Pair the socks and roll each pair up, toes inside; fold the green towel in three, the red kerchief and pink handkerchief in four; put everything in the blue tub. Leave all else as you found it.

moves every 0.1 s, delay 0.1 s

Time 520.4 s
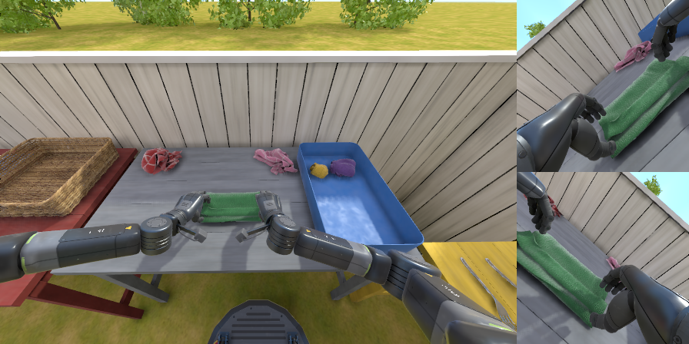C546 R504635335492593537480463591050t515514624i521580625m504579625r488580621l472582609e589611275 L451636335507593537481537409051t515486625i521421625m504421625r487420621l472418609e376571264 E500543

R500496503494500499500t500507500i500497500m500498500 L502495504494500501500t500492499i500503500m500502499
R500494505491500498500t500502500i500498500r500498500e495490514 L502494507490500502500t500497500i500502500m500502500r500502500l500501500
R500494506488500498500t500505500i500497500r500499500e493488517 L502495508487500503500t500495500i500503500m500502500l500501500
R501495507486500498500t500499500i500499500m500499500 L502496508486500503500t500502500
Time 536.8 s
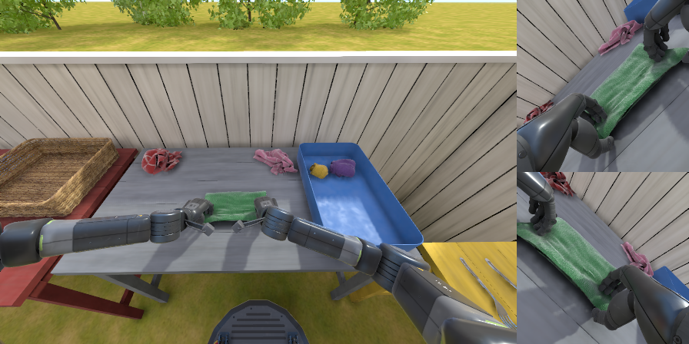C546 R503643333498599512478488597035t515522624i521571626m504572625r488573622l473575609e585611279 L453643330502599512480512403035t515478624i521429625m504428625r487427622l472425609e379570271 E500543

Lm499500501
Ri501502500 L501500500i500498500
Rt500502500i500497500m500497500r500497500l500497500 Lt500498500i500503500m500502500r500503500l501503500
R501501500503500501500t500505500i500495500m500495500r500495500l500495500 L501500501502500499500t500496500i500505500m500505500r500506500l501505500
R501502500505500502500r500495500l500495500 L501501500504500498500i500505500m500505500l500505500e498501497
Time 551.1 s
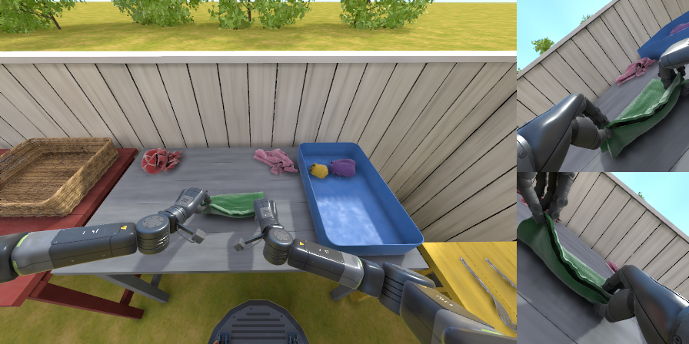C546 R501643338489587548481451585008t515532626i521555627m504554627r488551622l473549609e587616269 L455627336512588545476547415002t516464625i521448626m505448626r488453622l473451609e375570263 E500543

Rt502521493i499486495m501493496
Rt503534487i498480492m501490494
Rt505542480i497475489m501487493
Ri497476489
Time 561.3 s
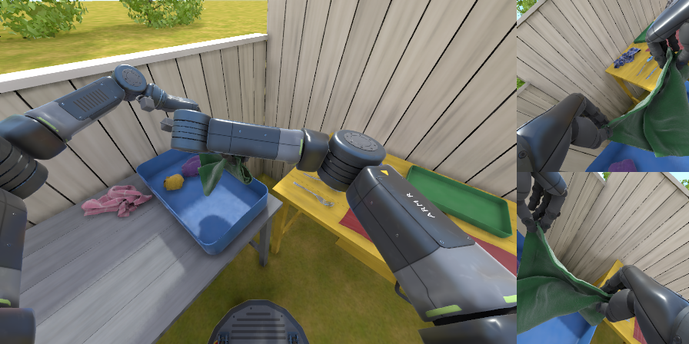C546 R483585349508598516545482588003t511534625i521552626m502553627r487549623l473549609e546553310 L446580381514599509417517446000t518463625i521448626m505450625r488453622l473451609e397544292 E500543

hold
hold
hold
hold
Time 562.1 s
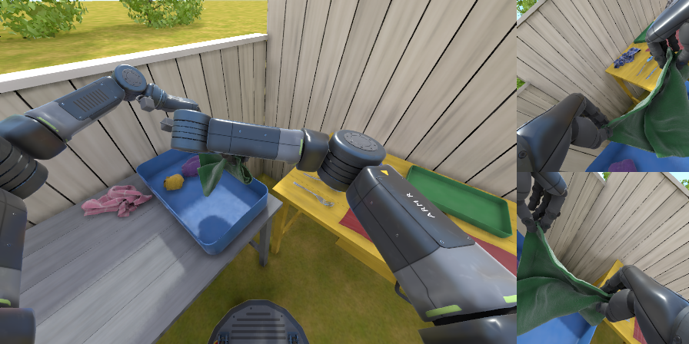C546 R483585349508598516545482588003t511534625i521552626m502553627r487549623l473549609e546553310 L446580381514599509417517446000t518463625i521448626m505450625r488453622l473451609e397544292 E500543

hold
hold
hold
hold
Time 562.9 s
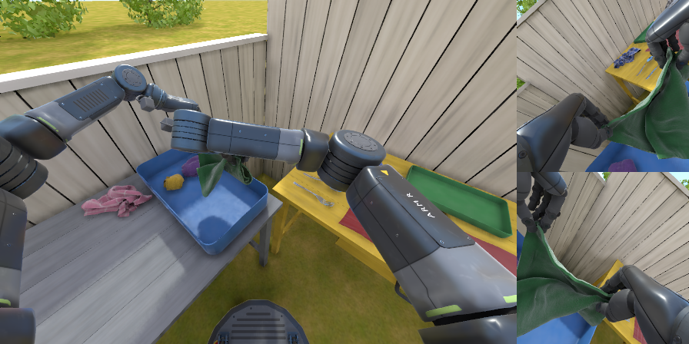C546 R483585349508598516545482588003t511534625i521552626m502553627r487549623l473549609e546553310 L446580381514599509417517446000t518463625i521448626m505450625r488453622l473451609e397544292 E500543

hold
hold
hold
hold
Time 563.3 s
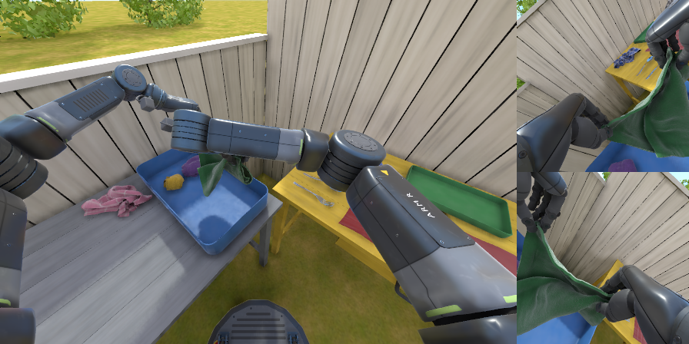C546 R483585349508598516545482588003t511534625i521552626m502553627r487549623l473549609e546553310 L446580381514599509417517446000t518463625i521448626m505450625r488453622l473451609e397544292 E500543

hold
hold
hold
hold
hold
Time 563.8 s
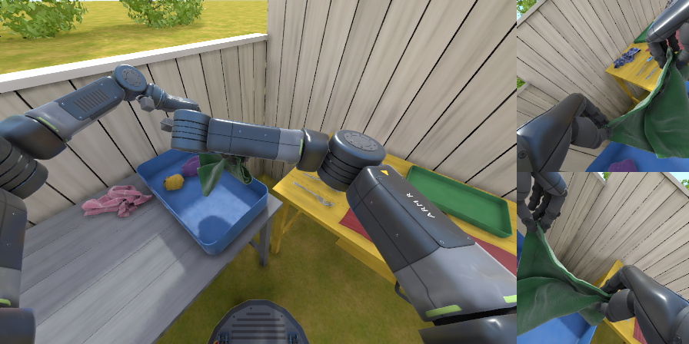C546 R483585349508598516545482588003t511534625i521552626m502553627r487549623l473549609e546553310 L446580381514599509417517446000t518463625i521448626m505450625r488453622l473451609e397544292 E500543

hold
R501495499501500500500 L501495499501500499500
R501490499502499499500e500488500 L500490498
R501484498504498498500e500479500 L500484498502499497500
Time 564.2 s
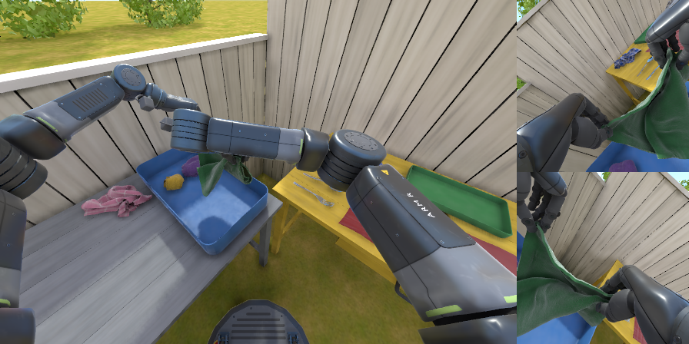C546 R483584349508598517545481588003t511534625i521552626m502553627r487549623l473549609e546553310 L446579381515598510418518446000t518463625i521448626m505450625r488453622l473451609e397544292 E500543

R502481499505498498500e500473499 L501480498503499496500
R502480499505499498500e500472498 L501479498503499496500
R502479499505499498500e501471497 L501479499502500496500
R502480499505498497500e499475497 L500481498502500496500
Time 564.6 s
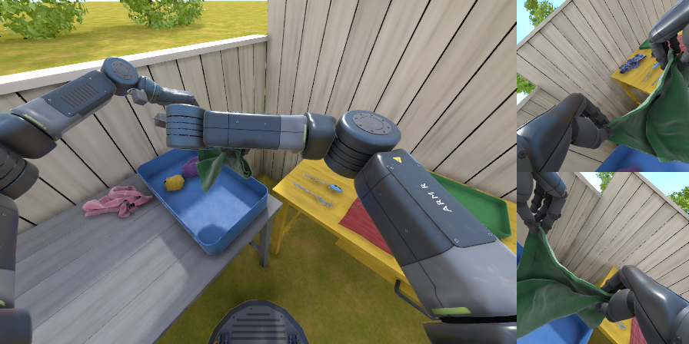C546 R483578349510597523542475587003t511534625i521552626m502554627r487549623l473549609e546543310 L446573382519597514419524446000t518463625i521448626m505450626r488453622l473451609e395542291 E500543

R502479499505498497500e499473495 L500480499503499496500
R501483499504498498500e500477495 L500483498502499497500
R501485499503499499500e499483496 L502484498502500498500
R502495498e499493498 L502495498
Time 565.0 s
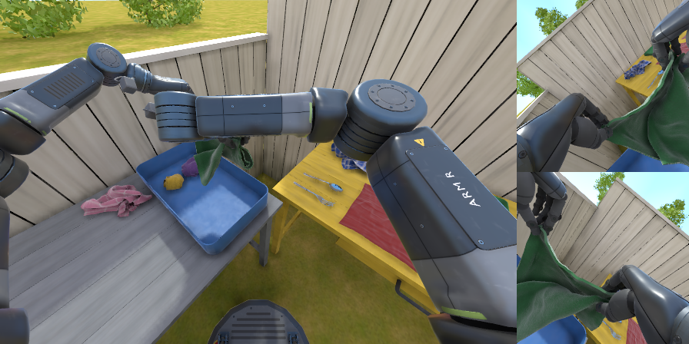C546 R483569349513594531538467586003t511534625i521552626m502554627r487549623l473549609e547531308 L446564381525595517421530446000t518463625i521447626m505450626r488453622l473451609e394541289 E500543

Re499497499
hold
hold
hold
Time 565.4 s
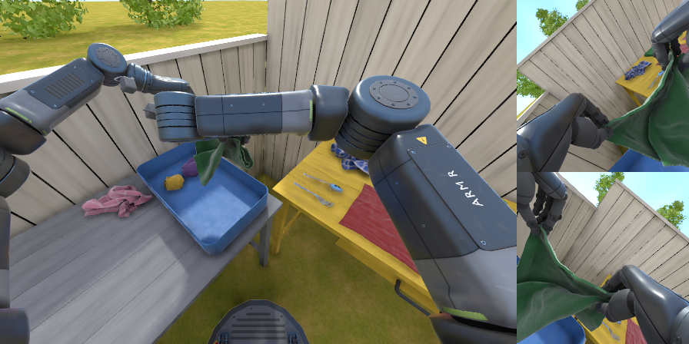C546 R483569349514594531538466586003t511534625i521552626m502554627r487549623l473549609e546530307 L446564382525595517421530447000t519463625i521447626m505450626r488453622l473451609e394540290 E500543

R501498499501500500500
L501498498
R501499499 L501497498
hold
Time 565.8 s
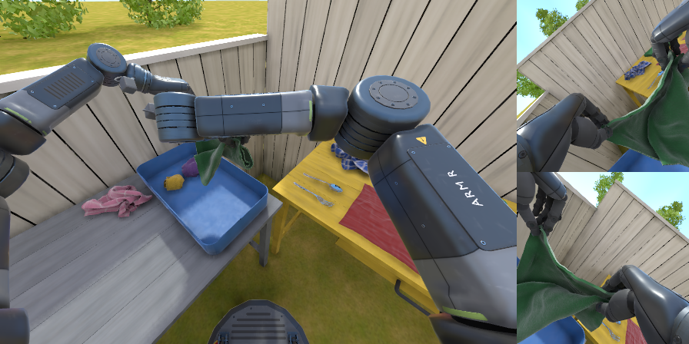C546 R483568350514594531538466586003t511534625i521552626m502554627r487549623l473549609e546530307 L446564381525595517421530446000t518463625i521447626m505450626r488453622l473451609e394540290 E500543

hold
L501499498
hold
hold
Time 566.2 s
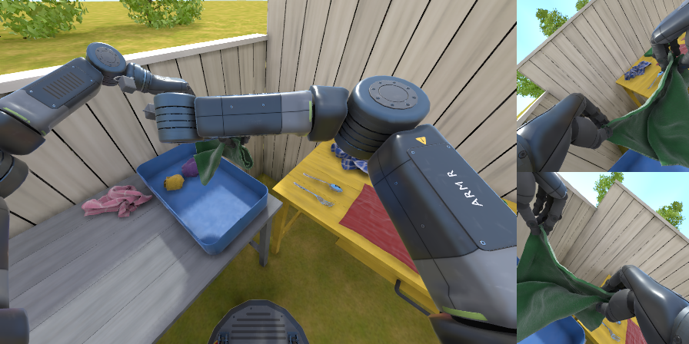C546 R483569350514594532538466586003t511534625i521552626m502554627r487549623l473549609e546530307 L446564381525595517421530447000t519463625i521447626m505450626r488453622l473451609e394540289 E500543

B500501503
B499502511
B498504523
B497507535
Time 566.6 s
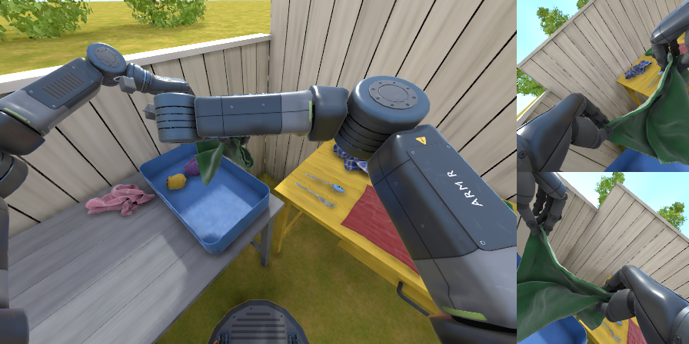C546 R483569349514594531538466586003t511534625i521552626m502554627r487549623l473549609e547530307 L446564381525595517421530447000t518463625i521447626m505450626r488453622l473451609e394540290 E500543

B496509545
B496511554
B495512563
B494513569
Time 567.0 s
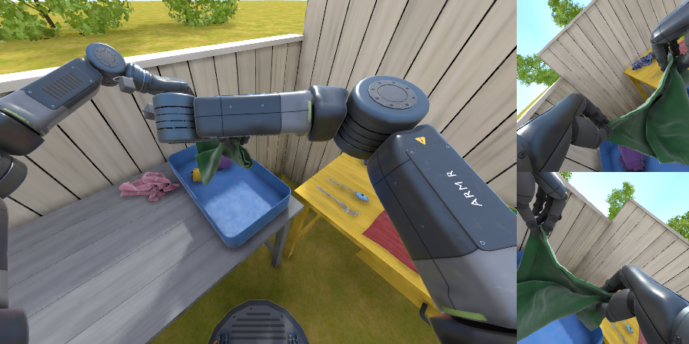C546 R483568349514594531538466586003t511534625i521552626m502554627r487549623l473549609e549530306 L446564381525595517421530447000t518463625i521448626m505450626r488453622l473451609e396540292 E500543

B493514573
B493515578
B493515579
B493515579
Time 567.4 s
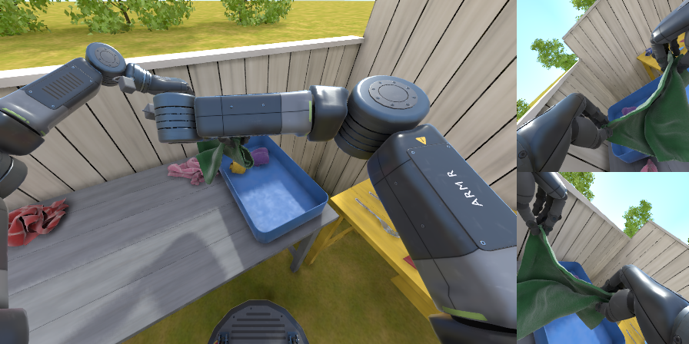C546 R483569349514594531538466586003t512534625i521552626m502554627r487549623l473549609e550530306 L446564381525595517421530447000t518463625i521448626m505450626r488453622l473451609e396540293 E500543

B493515577
B494515573
B494514569
B495512562
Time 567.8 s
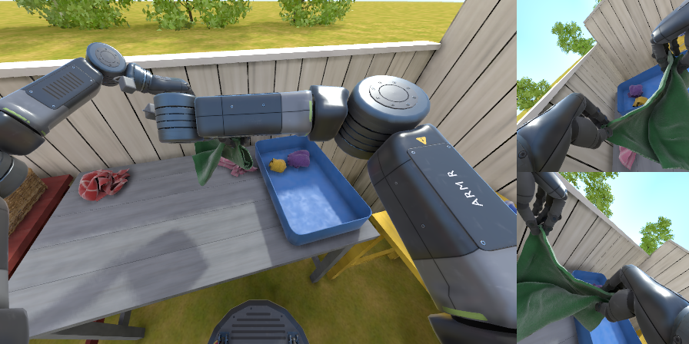C546 R483568349514594532538466586003t512535625i521552626m502554627r487548623l473549609e550530307 L446564381525595517421531447000t518463625i521448626m505450626r488453622l473451609e396540292 E500543

B495510553
B496508543
Rt507539481 B497506534
B498504523
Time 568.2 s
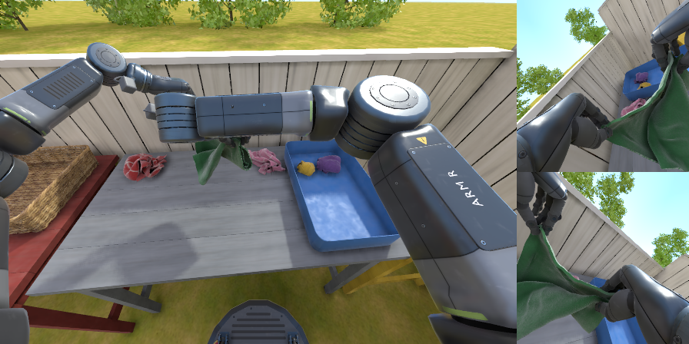C546 R484568350514594532538466586003t513535625i521552626m502554627r487548622l473549609e548530307 L447564381525595517421531447000t518463625i521448626m505450626r488453622l473451609e395540291 E500543

B499502510
hold
hold
B500500500
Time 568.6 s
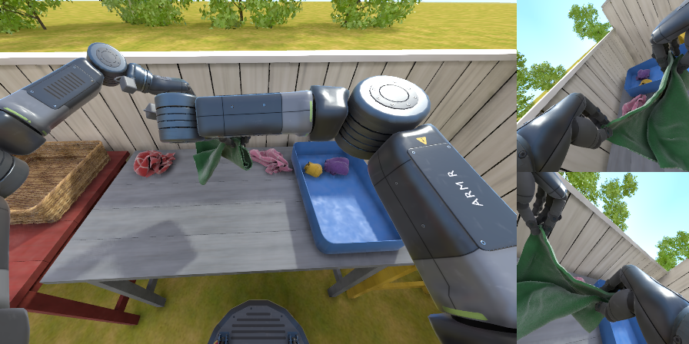C546 R483569350514594531538466586003t513535625i521552626m502554627r487548622l473549609e547530308 L446564381525595517421530447000t518463625i521448626m505450626r488453622l473451609e394540290 E500543

hold
hold
hold
hold
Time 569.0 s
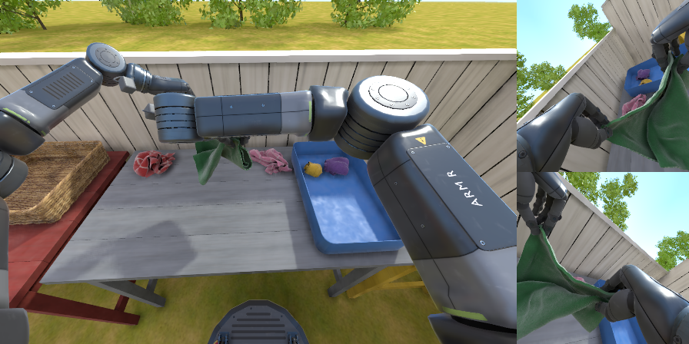C546 R483569349514594532538466586003t513535625i521552626m502554627r487548622l473549609e546530307 L446564381525595517421530447000t518463625i521448626m505450626r488453622l473451609e394540289 E500543

hold
hold
hold
hold
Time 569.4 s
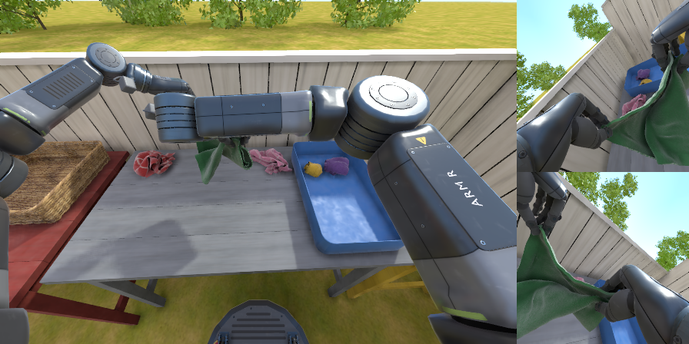C546 R483569350514594531538466586003t513535625i521552626m502554627r487548622l473549609e546530307 L446564381525595517421530447000t518463625i521448626m505450626r488453622l473451609e394540289 E500543

hold
hold
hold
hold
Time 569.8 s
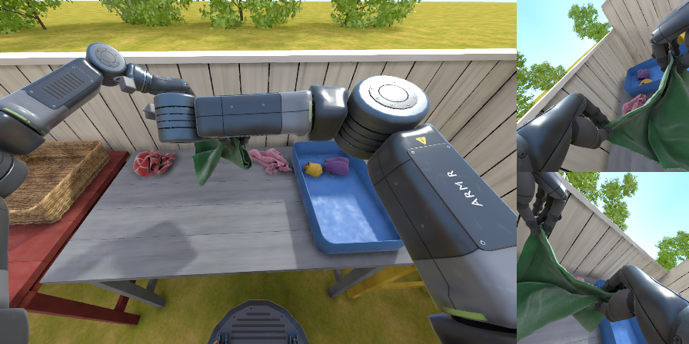C546 R483569350514594532538466586003t513535625i521552626m502554627r487548622l473549609e546530307 L446564381525595517421530447000t518463625i521448626m505450626r488453622l473451609e394540289 E500543

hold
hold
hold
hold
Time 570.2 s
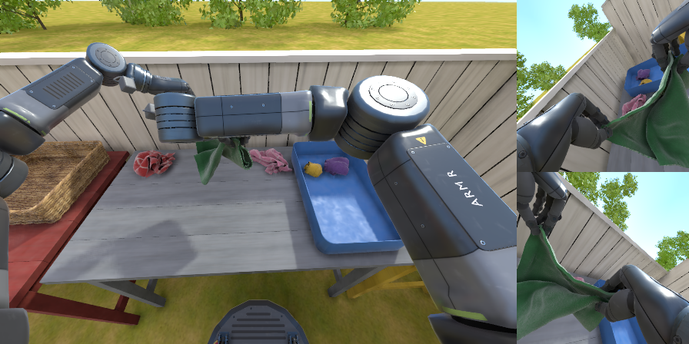C546 R483569350514594532538466586003t513535625i521552626m502554627r487548622l473549609e546530307 L446564381525595517421530447000t518463625i521448626m505450626r488453622l473451609e394540289 E500543

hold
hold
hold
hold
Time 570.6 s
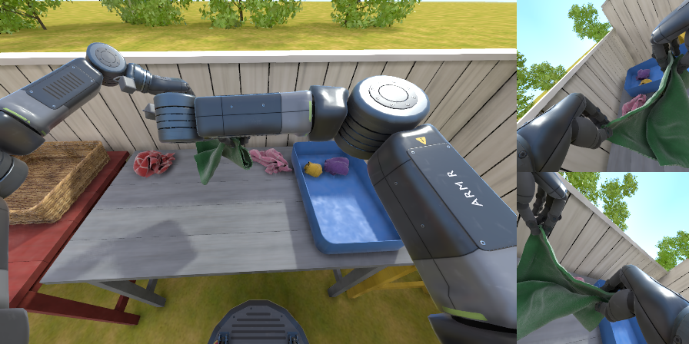C546 R483569350514594532538466586003t513535625i521552626m502554627r487548622l473549609e546530307 L446564381525595517421530447000t518463625i521448626m505450626r488453622l473451609e394540289 E500543

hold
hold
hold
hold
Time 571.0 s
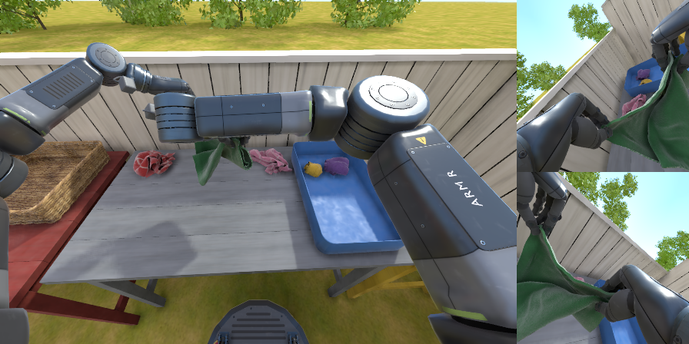C546 R483569350514594532538466586003t513535625i521552626m502554627r487548622l473549609e546530307 L446564381525595517421530447000t518463625i521448626m505450626r488453622l473451609e394540289 E500543

R501504499 L501503499
R500510499499500500500 L501508499500500501500
R500517499498499501500 L500515500499499501500
R500520499498499501500 L500518500499499502500
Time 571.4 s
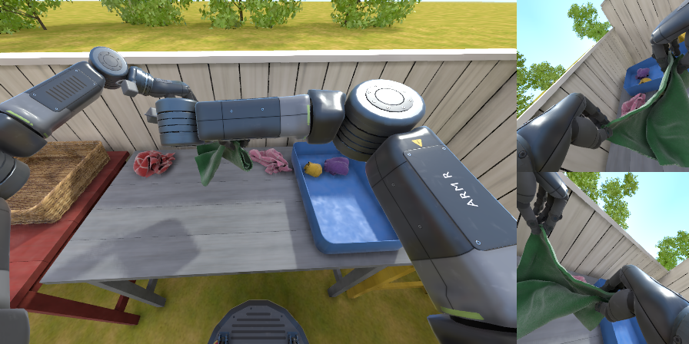C546 R483571350514594531538466586003t513535625i521552626m502554627r487548622l473549609e546531308 L446566381525595517421530447000t518463625i521448626m505450626r488453622l473451609e393541289 E500543

R500523499498499501500 L500522500499499502500
R499523499498499501500 L501521499499499502500
R500523499498499501500 L501522499498499502500
R501523499498499501500e501512502 L501523499498499502500
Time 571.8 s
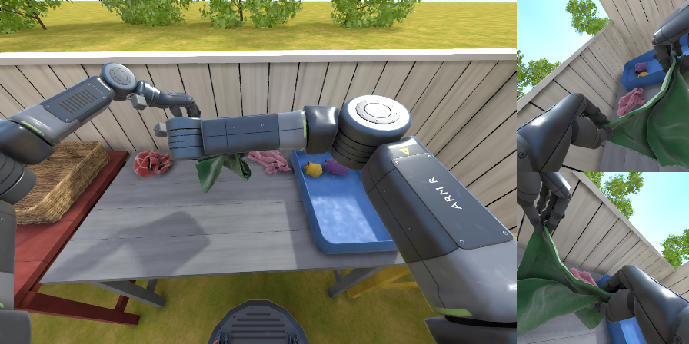C546 R482582350512595528537470588003t513534625i521552626m502554627r487548622l473549609e546537309 L446576381522596515421527445000t518463625i521448626m505450626r488453622l473451609e393545289 E500543

R501523499497499502500e501510502 L501524500499499502500e501506500
R501522499497499502500 L501524499499499503500
R501520499498499501500 L501521499499499503500
R501521499498498501500e502520502 L502523498499499502500
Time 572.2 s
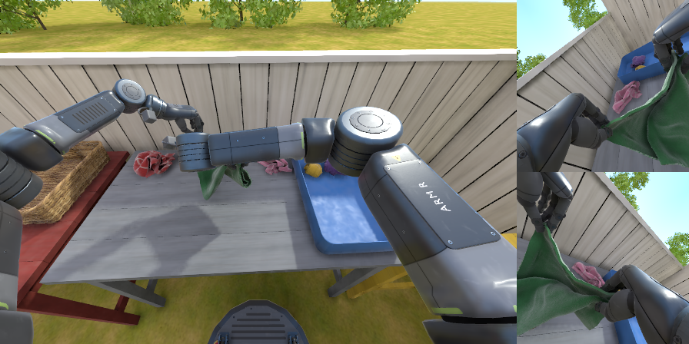C546 R482592350510597524536474589003t513534625i521552626m502554627r487548622l473549609e547542310 L445587382518597513421523443000t518463625i521448626m505450626r488453622l473451609e393548290 E500543

R503519499498497501500e507523502 L503523499499498502500
R506519499497496501500e511520502 L504523499499496502500
R509516500498494501500 L507521497499496502500
R513516500498493501500 L508522495498496502500
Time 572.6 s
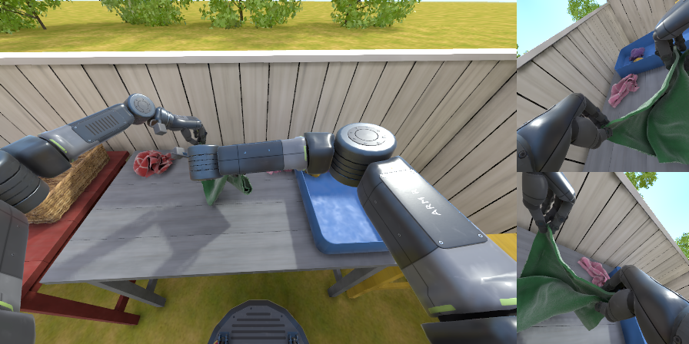C546 R483600349508597521532477592003t513534625i521552626m502554627r487548622l473549609e550549310 L446597382515598512423520439000t518463625i521448626m505450626r488453622l473451609e394551290 E500543

R515516499498492501500 L509521495499495501500
R516517499499492501500 L511519494500494501500
R517518500500492500500 L510518493500493501500e498499498
R517518501500491500500 L510517492500493500500e498496498
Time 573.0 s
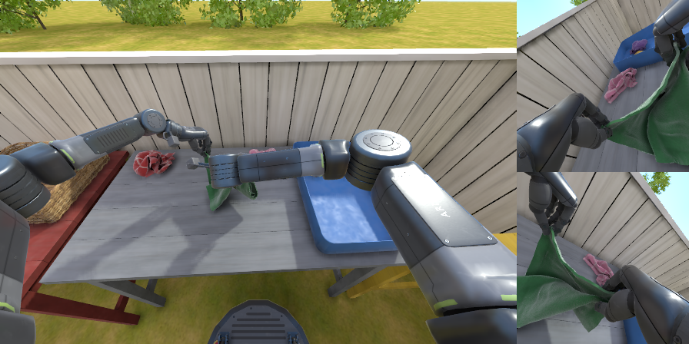C546 R489608350504598520522479595003t513534625i521552626m502554627r487548622l473549609e559553311 L450606380513598512427517434000t518463625i521448626m505450626r488453622l473451609e393553290 E500543

R517518501500491500500 L509516491500493500500e498496498
R517518501500491501500 L508516489500492500500
R516518501501491501500 L506516487501490500500
R515518501502490500500 L505517484502489499500
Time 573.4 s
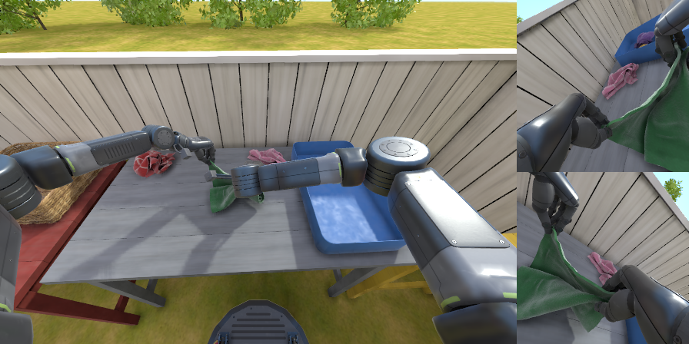C546 R496616351501598521509479597003t514534625i521552626m502554627r488548622l473549609e569557310 L453614376511598513436517426000t518463625i521448626m505450626r488453622l473451609e392551289 E500543

R513517500503490500500 L505515482503490498500
R512516500503491500500e517504496 L504515480502490498500
R511516500502492500500 L504515479502490498500e488521488
R510514501502492500500 L504515479503490498500
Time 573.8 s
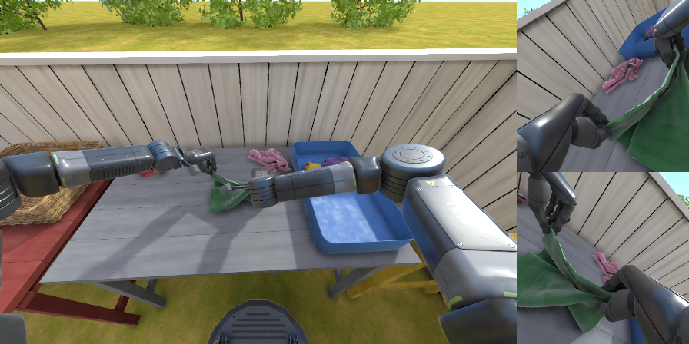C546 R500624352499597525496475597003t514535625i521552626m502554627r488548622l473549609e577559308 L454620369511598518447521418000t517463625i521448626m505450626r488453622l473451609e389548286 E500543

R509514500503491501500 L502514480503490498500
R509515500503491501500 L503513480503490499500
R509514500503492501500 L504514480504490499500
R508513500503493501500 L504514480504490499500
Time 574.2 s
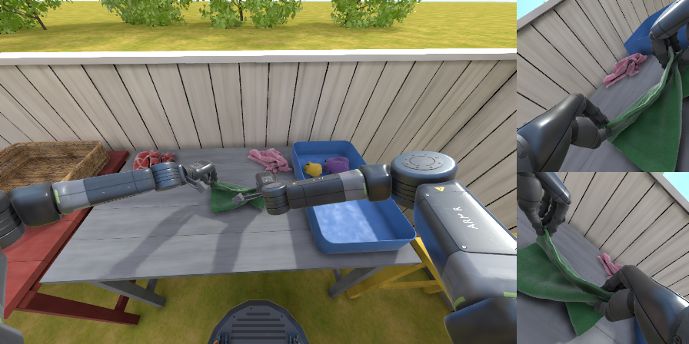C546 R504630352495596528484472595003t514535625i521552626m502554627r488548622l473549609e584562306 L456627361511597524460526412000t517463625i521448626m505450626r488453622l473451609e384562280 E500543

R507513500503494501500 L503514479504491499500
R505512500504494501500e506506496 L503512480504491499500
R504510500503495501500 L503511483504493499500
R503506500502496500500 L502508488503495499500
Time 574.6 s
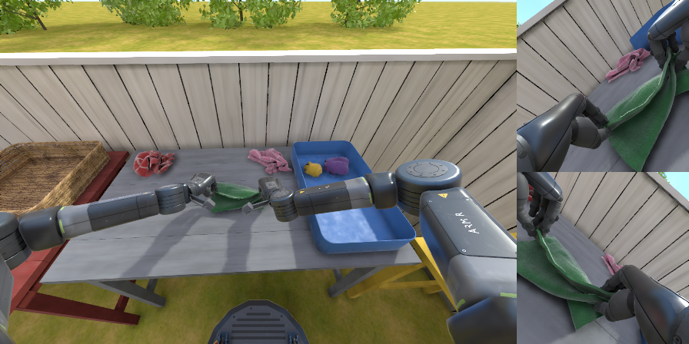C546 R506636353491594532476467591003t514535625i521552626m502554627r488548622l473549609e588566304 L457633353509595531473532409000t517463625i521448626m505450626r488453622l473451609e382572274 E500543

R502503499501498500500 L501504493502497499500
R501501499
hold
hold
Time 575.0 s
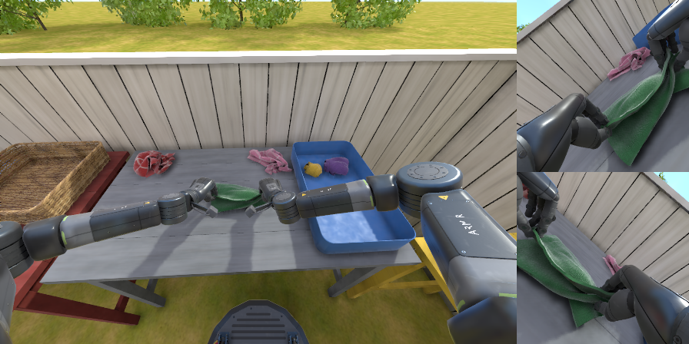C546 R506637353490594533473466590003t515535625i521553626m502554627r488548622l473549609e589567304 L457635351509594533477535409000t517463625i521448626m505450626r488453622l473451609e382576272 E500543

hold
R501499499
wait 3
R501495499501499500500 L501499498
R501491498501498500500 L501500497
R501486497501497500500 L501500495
R501482496502496501500 L502500494
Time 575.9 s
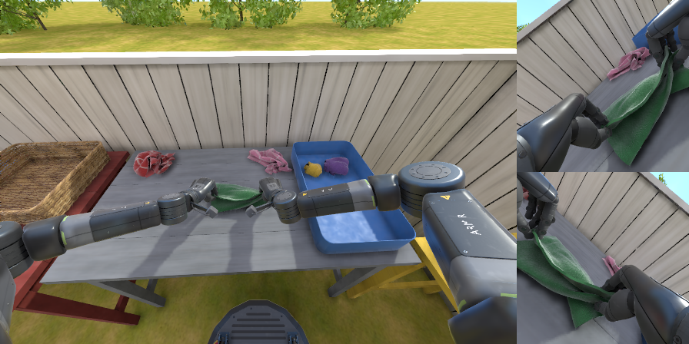C546 R506636353490594533472465590003t515535625i521553626m502554627r488548622l473549609e590566303 L457635350509594533477534409000t517463625i521448626m505450626r488453622l473451609e382576272 E500543

R500480495502496501500 L503501493501500500500
R500481494502496501500e507488499 L503502493
R500481494502495501500 L503502493501500500500
R500481494503494501500 L504501493
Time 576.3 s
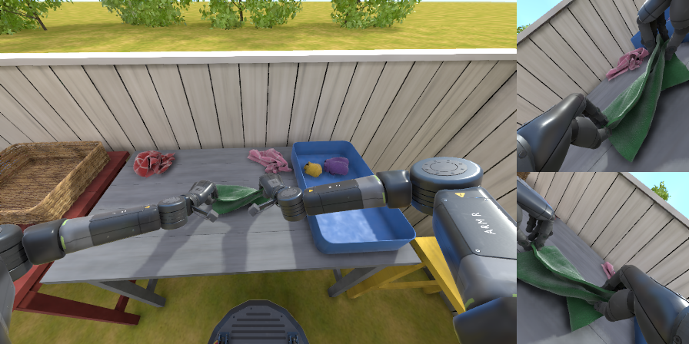C546 R506628351487593535468463587003t515535625i521553626m502554627r488548622l473549609e593562303 L458636348509594534477535409000t517463625i521448626m505450626r488453622l473451609e382577271 E500543

R499481493503494501500 L505502492501500500500
R499483492502495501500 L505503493
R499486493502496501500 L504502494501500500500
R499489495502497501500 L503501495
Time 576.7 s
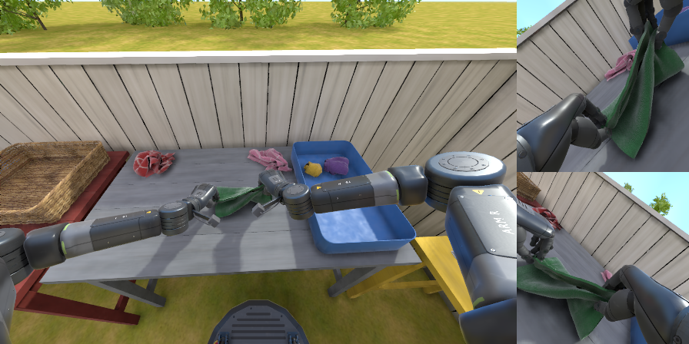C546 R505621349483591537461459583003t515535625i521553626m502554627r488547622l473549609e597558301 L459637345509593535477536410000t517463625i521447626m505450626r488453622l473451609e382579270 E500543

R500494497501498500500
hold
hold
hold
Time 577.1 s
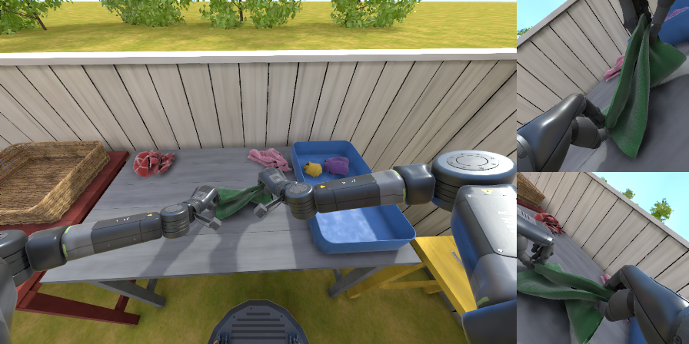C546 R505618348481591538459458581003t515535625i521553626m502554627r488547622l473549609e598557301 L460638344509593536477537410000t517463625i521447626m505450626r488453622l473451609e382580270 E500543

hold
hold
L500494500
L500489501499500500500e499491503
L499482502498500500500e497485505
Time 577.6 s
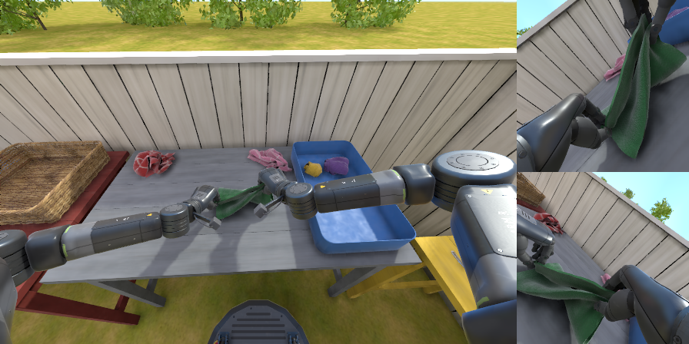C546 R505619348481591538459458581003t515535625i521553626m502554627r488547622l473549609e598557301 L460637345509593536477537410000t517463625i521447626m505450626r488453622l473451609e382579270 E500543

L499478502497501501500
L499476502496501501500
L499474502496501501500
L499474501496500501500
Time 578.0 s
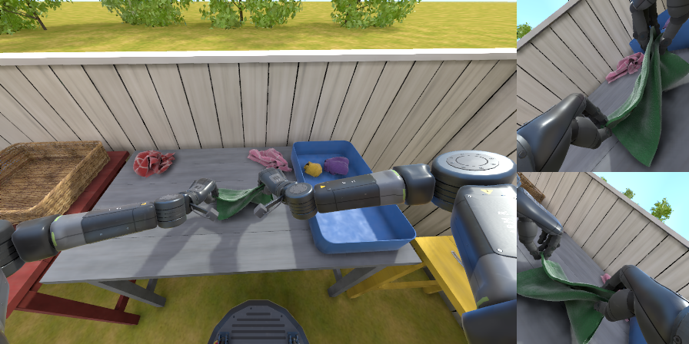C546 R505619348481591538459458581003t515535625i521553626m502554627r488547622l473549609e598557301 L459630345509594532476533409000t517463625i521448626m505450626r488453622l473451609e381573272 E500543

L499475501497500501500
L498476501496500501500
L499478499496500501500
L501490492500500500500
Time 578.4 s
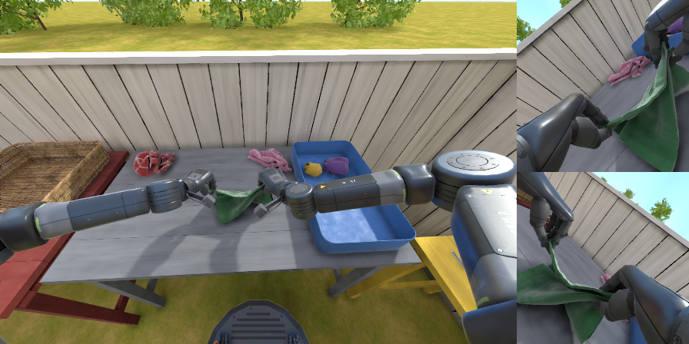C546 R505619348481591538459458581003t515535625i521553626m502554627r488547622l473549609e598557301 L458619346507596526475527407000t517463625i521448626m505450626r488453622l473451609e380567273 E500543

L504504484503500499500
L505513480504500499500
R500498499 L505515482505500499500e498510493
L506518484505500499500
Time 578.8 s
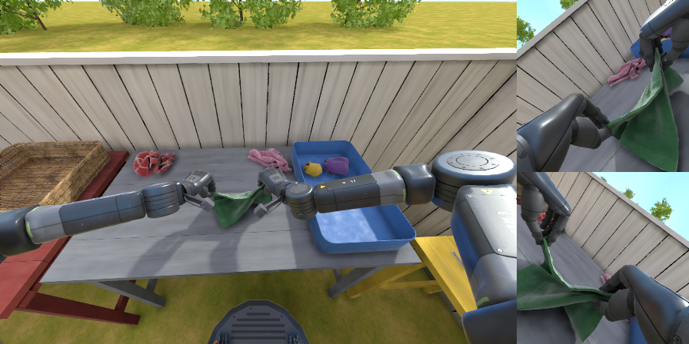C546 R505619347481591538459458581003t515535625i521553626m502554627r488547622l473549609e598557301 L459619341508596528475529408000t517463625i521448626m505450626r488453622l473451609e379568271 E500543

L506519487504500499500
L507520489503500499500
L506520492503500499500
L505518495
